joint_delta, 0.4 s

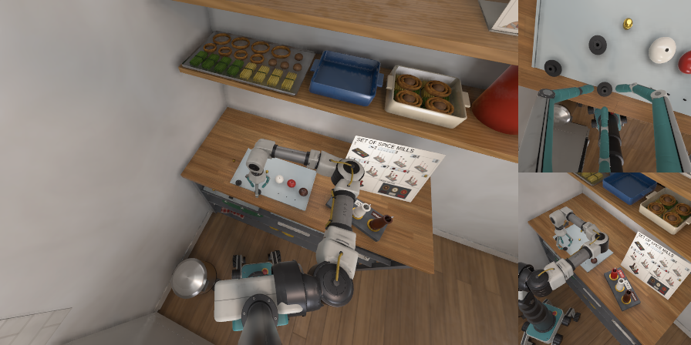R joints 90 32 -93 98 -93 87 15, 491 -43 61, 0 -1 -100, -63 -77 0, 50, tips 0 -31 199, 27 16 200, -28 16 199. Torso joints 363. Base. Camera 70 -12 1011, 48 -4 -88, -10 -100 0

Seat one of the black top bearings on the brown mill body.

R482501491497482483498499t500500500i500499500m500500500 B500500500
